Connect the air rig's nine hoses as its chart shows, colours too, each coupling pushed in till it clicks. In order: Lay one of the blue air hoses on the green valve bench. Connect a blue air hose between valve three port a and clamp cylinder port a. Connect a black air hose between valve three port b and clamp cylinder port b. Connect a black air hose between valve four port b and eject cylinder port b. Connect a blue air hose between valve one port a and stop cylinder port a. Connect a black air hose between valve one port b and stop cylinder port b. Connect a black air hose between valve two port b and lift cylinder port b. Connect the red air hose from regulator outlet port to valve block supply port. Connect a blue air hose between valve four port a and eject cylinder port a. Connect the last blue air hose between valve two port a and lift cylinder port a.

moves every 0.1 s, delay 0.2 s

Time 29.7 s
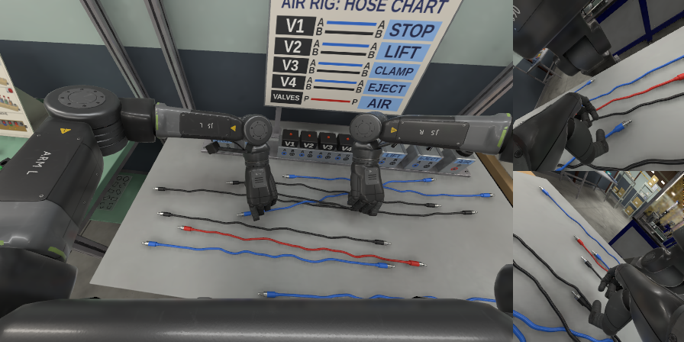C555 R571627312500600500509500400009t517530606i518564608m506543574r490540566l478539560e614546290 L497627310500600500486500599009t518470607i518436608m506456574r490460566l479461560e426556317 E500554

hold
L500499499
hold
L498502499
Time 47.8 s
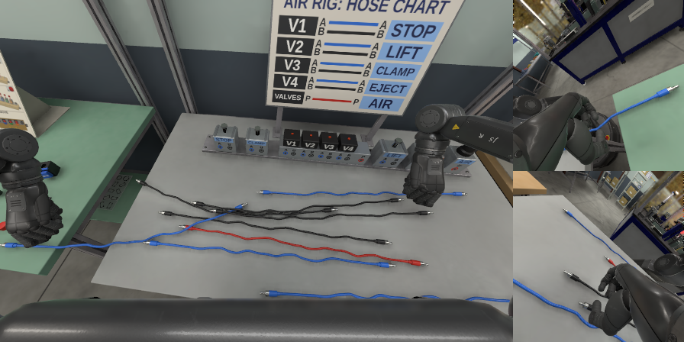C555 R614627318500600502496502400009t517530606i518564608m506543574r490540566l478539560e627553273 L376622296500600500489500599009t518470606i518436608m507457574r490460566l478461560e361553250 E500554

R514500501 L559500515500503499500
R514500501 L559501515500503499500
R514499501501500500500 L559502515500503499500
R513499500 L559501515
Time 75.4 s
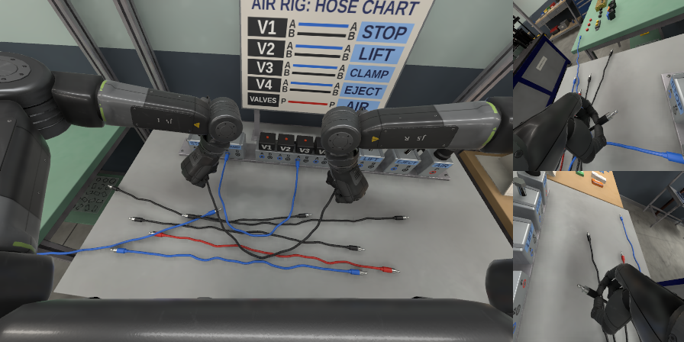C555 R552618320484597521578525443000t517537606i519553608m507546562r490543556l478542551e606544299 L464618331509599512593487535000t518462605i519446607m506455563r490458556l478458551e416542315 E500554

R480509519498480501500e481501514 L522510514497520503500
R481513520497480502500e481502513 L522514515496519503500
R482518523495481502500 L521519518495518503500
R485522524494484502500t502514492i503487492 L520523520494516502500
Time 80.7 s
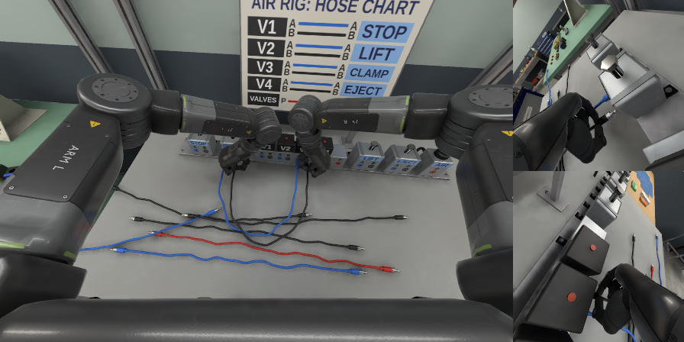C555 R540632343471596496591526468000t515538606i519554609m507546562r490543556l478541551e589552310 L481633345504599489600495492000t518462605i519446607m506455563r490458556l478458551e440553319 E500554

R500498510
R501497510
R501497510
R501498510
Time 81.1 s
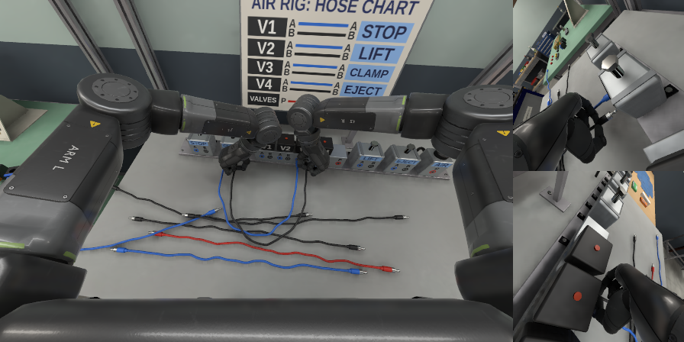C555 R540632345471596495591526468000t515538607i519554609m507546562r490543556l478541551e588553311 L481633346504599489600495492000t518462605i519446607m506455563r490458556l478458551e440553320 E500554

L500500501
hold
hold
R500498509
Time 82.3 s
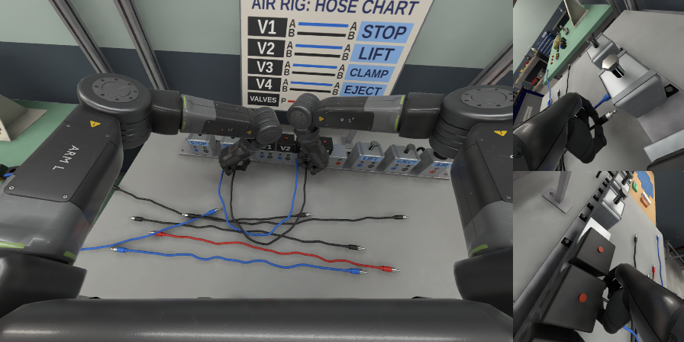C555 R540632346471596496591526468000t515539607i519554609m507546562r490543556l478541551e587553311 L481633345504599489600495492000t518462605i519446607m506455563r490458556l478458551e440553320 E500554

hold
R501497504
R500497501
R500498499
R499498496
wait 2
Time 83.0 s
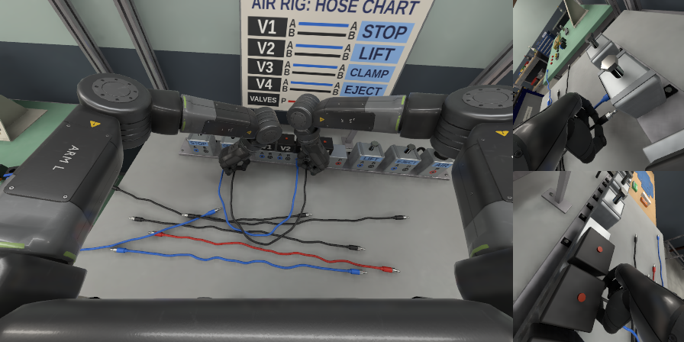C555 R540632345471596496591526468000t515539607i519554609m507546562r490543556l478541551e588553310 L481633345504599489600495492000t518462605i519446607m506455563r490458556l478458551e440553319 E500554

Rt505522484i505478483
Rt505520486i505480485
Rt505522484i505478483
Rt506524482i506477481 L499498498502500499500
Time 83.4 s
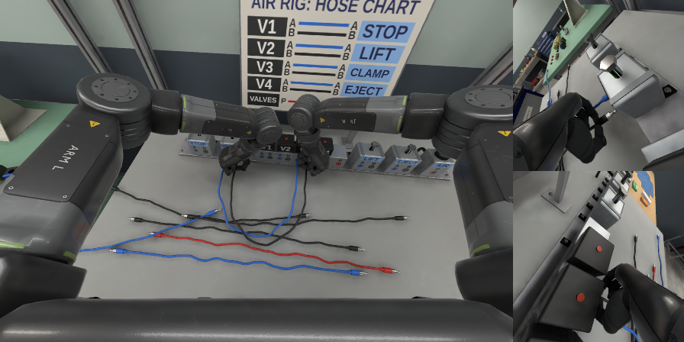C555 R540632344471596496591526468000t515538607i519554609m507546562r490543556l478541551e588553310 L481633345504599489600495492000t518462605i519446607m506455563r490458556l478458551e440552319 E500554

L498496496505500499500
L498495497506501499500e497492500
L499496499504501500500
L499498502
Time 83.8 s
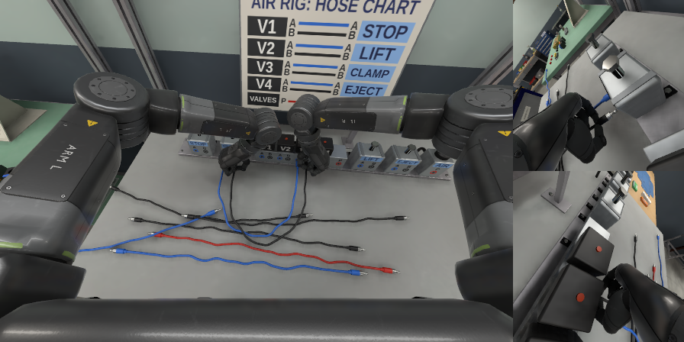C555 R540632344471596496591526468000t515538607i519554609m507546562r490543556l478541551e588553310 L481633344505600493600494492000t518462605i519446607m506455563r490458556l478458551e438551318 E500554

hold
L499499499
L498497497
hold
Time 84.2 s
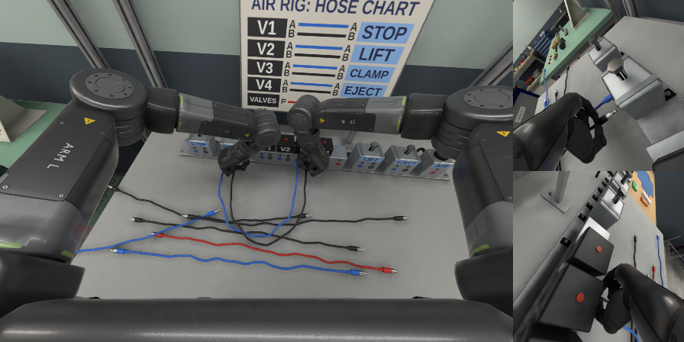C555 R540633344471596496591526468000t515538607i519553609m507546562r490543556l478541551e588553310 L481633345505600495599495491000t518462604i519446607m506455563r490458556l478458551e439551319 E500554

hold
hold
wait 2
L498499498
hold
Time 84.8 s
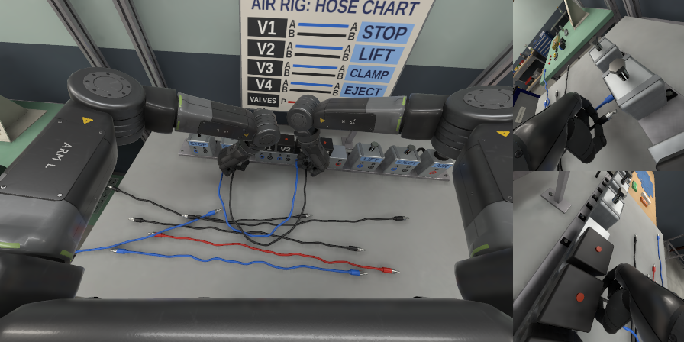C555 R540633344471596496591526468000t515538607i519553609m507546562r490543556l478541551e588553310 L481632345505600495599495491000t518462604i519446607m506455563r490458556l478458551e438550319 E500554

hold
hold
hold
Rt505517488i504484487m500499503r500499502l501500501
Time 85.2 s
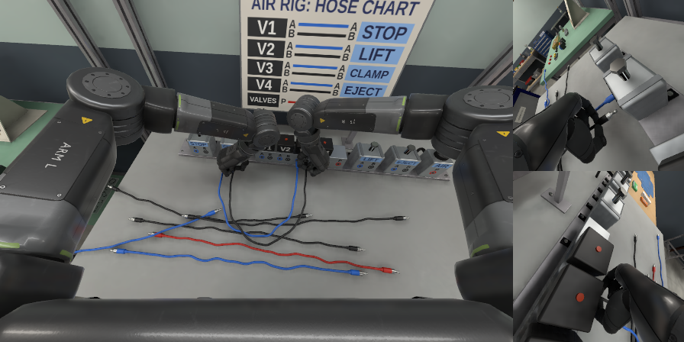C555 R540633344471596496591526468000t515538607i519553609m507546562r490543556l478541551e588553310 L480633344505600495599495491000t518462604i519446607m506455563r490458556l478458551e438550319 E500554

Rt503504496i501498495m500499506r500499503l501499503
Rt502493499i499509498m499499510r500498508l501498507
Rt502491500i499511499m499499505r500499505l500498505
R500498498t501490501i498511500m500500502
Rt500495501i499505501m500500502r500500502l500500502
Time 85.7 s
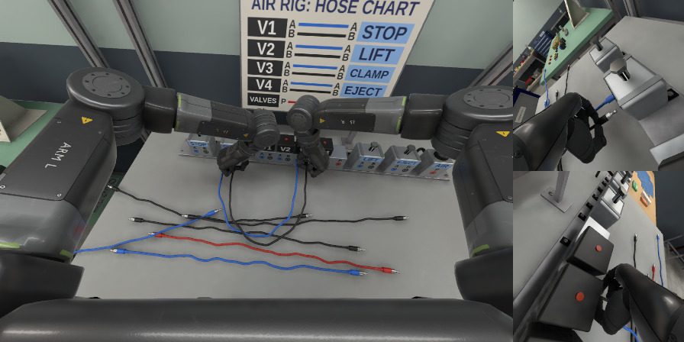C555 R540633344471596496591526468004t517534605i518560607m506544571r490541562l479539557e588553310 L480632344505600495599495491000t518462604i519446607m506455563r490458556l478458551e438550319 E500554

Rt500499500i500501500
R499498499t500501500m500500504 L500499499
R499490498t500501500i500499500m500500502r500500502l501500501 L503500497501500500500
R500480495l501500501 L506501496
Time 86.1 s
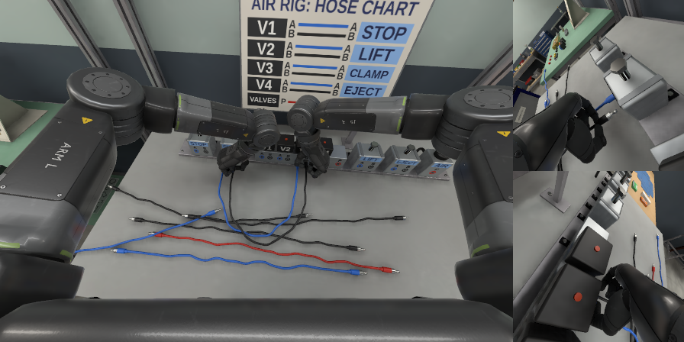C555 R540633344471596496591526468011t517529606i518565607m506544573r490541564l478539558e588553310 L480633345505600495599495491000t518462604i519446607m506455563r490458556l478458551e438550319 E500554

R502470485500501499500 L507502495501501501500
R505468475500503499500r500499501 L508501495501501501500
R516476470500509498500 L508501494502501501500
R528487470500515497500 L508501494502501501500
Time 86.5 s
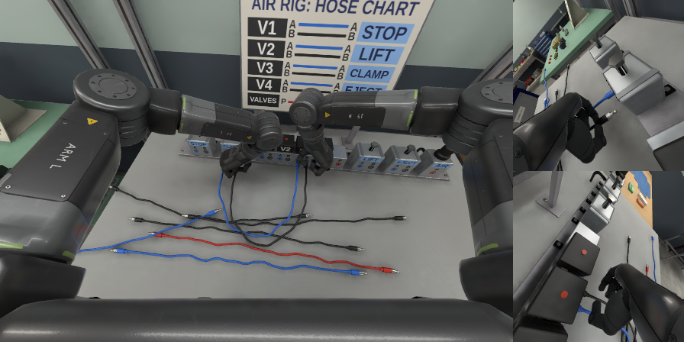C555 R541623339472596497591525467010t517529606i518565608m506544574r490541566l479539559e592548308 L483633343504600496599496490000t518462604i519446607m506455563r490458556l478458551e441551319 E500554

R535497472500519495500 L508502495
R537500475499521495500e528497480 L508503495501501501500
R536502478499521495500 L506504496
R536502480498521495500 L505504496501501501500
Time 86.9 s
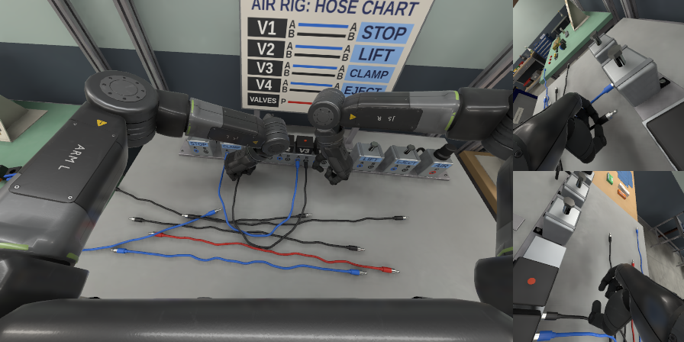C555 R553621329477597503582521447010t517530606i518565608m506544574r490540566l479539559e603546301 L486635342502600498599497489000t518462604i519446607m506455563r490458556l478458551e444552319 E500554

R535503480498520495500 L505504496
R536502480498521495500 L505504496501501501500
R536503481498521495500 L505504496
R536503481497521495500 L505504496501501501500
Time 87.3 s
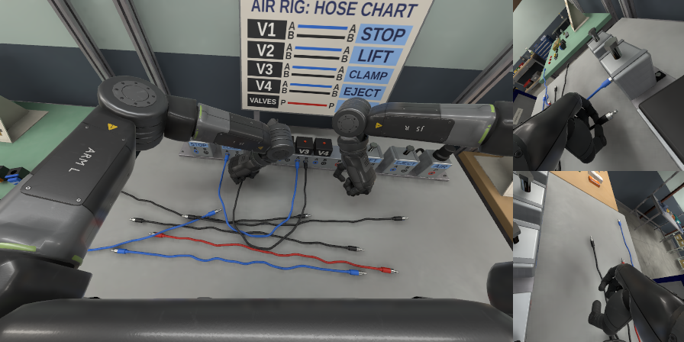C555 R567623322484599507565515426010t517530606i518565608m506544574r490540566l479539559e613547292 L488637341501600499599499488000t518462604i519446607m506455563r490458556l478458551e447554319 E500554

R536503482497520495500 L504504497
R536503482497520495500 L502504497
R536504482497521496500 L501504498e501508500
R536504482496521496500e517501474 L500504498e500510500
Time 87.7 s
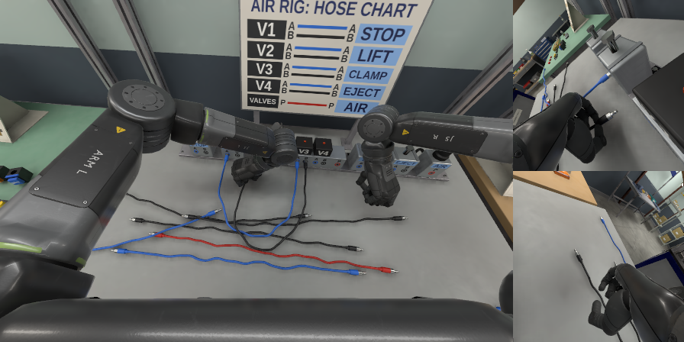C555 R582624315492599506543509410010t517530606i518565608m506544574r490540566l479539559e621549282 L490639340500600500599500487000t518462604i519446607m506455563r490458556l478458551e449556319 E500554

R536504482496520496500 L499505499
R534502484497519496500 L499504499501500500500
R531503485497518497500 L499505499
R525503488497514498500 L500504498e500509499
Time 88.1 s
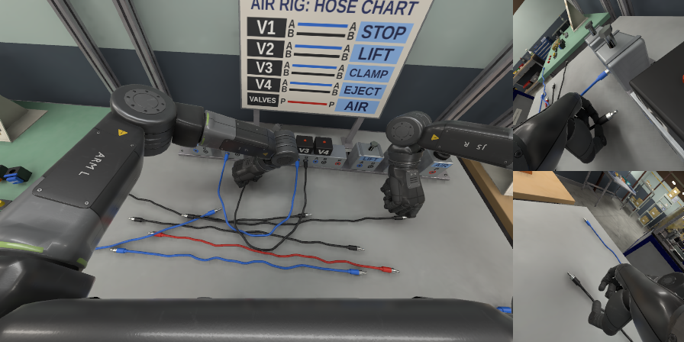C555 R596625308498600503517503402010t517530606i518565608m506544574r490540566l479539559e627549272 L490640340500600500599500487000t518462604i519446607m506455563r490458556l478458551e449558319 E500554

R515502492498509499500 Le499509499
hold
hold
hold
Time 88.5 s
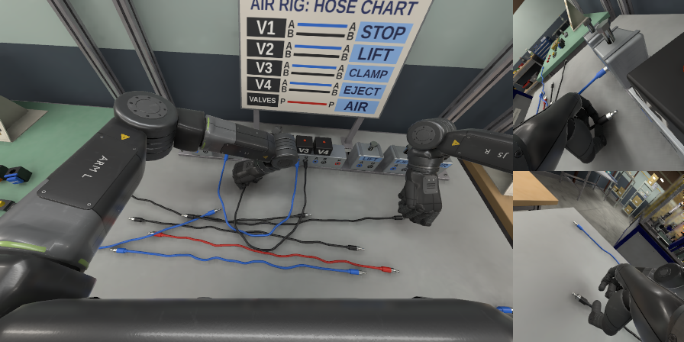C555 R603627305500600500504500400010t517530606i518565608m506544574r490540566l479539559e629549267 L490642340500600500599500487000t518462604i519446607m506455563r490458556l478458551e448560318 E500554

hold
Lt502481488i504519486m500500501
Lt501491496i502508494m500501505r500501502l500501501
Lt499504501i499495499m500502508r500502507l501502506
Lt499509503i499490500m500500506r500502509l501502508
